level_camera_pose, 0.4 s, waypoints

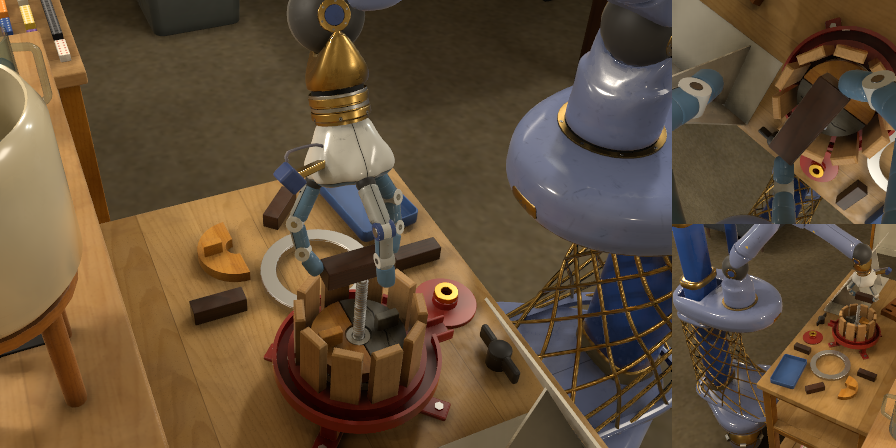R 45 583 584, 18 90 -41, -36 44 82, 88, tips 0 -55 147, 45 25 147, -43 25 147. Base. Camera 843, 2 68 74, 100 -3 0
R511646396518590459464544582088t500500500i500500500m500500500 B500500500

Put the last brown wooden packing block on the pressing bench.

R480664411518589459465545582073i494499500m506499500
